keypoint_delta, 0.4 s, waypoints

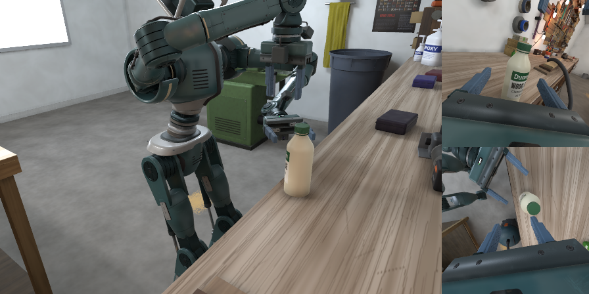R 150 192 756, 1 100 2, 84 0 -54, 62. L 194 332 807, 14 2 -99, -99 0 -14, 98. Camera 460, -1 41 91, 100 2 0

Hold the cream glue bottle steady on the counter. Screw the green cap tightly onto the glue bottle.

done
